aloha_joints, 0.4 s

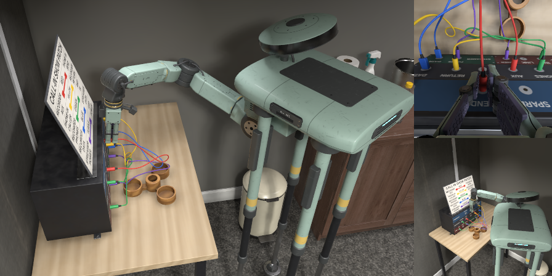R joints -11 106 -75 86 -80 99 -140, 540 476 206, 8 14 -99, -87 50 0, 13. Torso joints 611. Base. Camera -557 1023 1154, 57 -54 -62, -67 -74 3
[-0.193, 1.857, -1.301, 1.500, -1.399, 1.730, -2.445, 0.11, 0.611, 0.000, 0.000, 0.000]

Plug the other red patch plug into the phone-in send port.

[-0.190, 1.858, -1.301, 1.505, -1.398, 1.730, -2.434, 0.21, 0.611, 0.000, 0.000, 0.000]
